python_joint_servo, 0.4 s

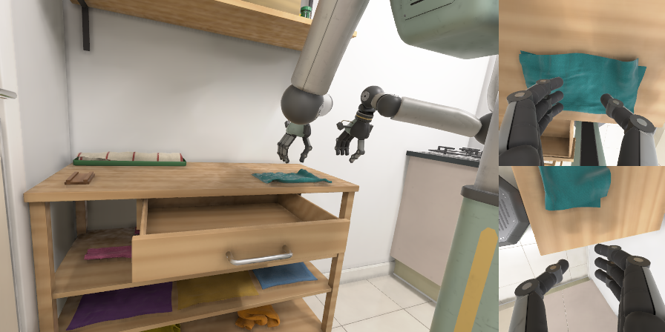R joints 3 18 -39 117 39 -94 4, 467 -134 907, 33 -1 -94, 94 0 33, 40, tips 0 -30 145, 23 28 146, 0 28 146, -23 28 146. L joints 21 7 -46 92 59 -106 76, 508 86 883, 10 4 -99, 0 -100 -4, 58, tips 0 39 145, 23 -37 147, 0 -37 147, -23 -37 146. Torso joints 864. Base. Camera -310 581 1014, 92 -36 -19, -35 -93 8
right.servo_j([0.054, 0.320, -0.687, 2.039, 0.674, -1.638, 0.075])
right.gripper.move(0.040)
right.move_thumb(0.000, -0.030, 0.145)
right.move_index(0.023, 0.028, 0.146)
right.move_middle(0.000, 0.028, 0.146)
right.move_ring(-0.023, 0.028, 0.146)
left.servo_j([0.359, 0.129, -0.804, 1.605, 1.035, -1.857, 1.320])
left.gripper.move(0.058)
left.move_thumb(0.000, 0.039, 0.145)
left.move_index(0.023, -0.037, 0.147)
left.move_middle(0.000, -0.037, 0.147)
left.move_ring(-0.023, -0.037, 0.146)
torso.move(0.864)
base.move(0.000, 0.000, 0.000)

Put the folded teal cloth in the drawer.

right.gripper.move(0.041)
right.move_middle(0.000, 0.029, 0.147)
left.servo_j([0.300, 0.057, -0.688, 1.516, 1.021, -1.787, 1.222])
left.move_thumb(0.000, 0.038, 0.145)
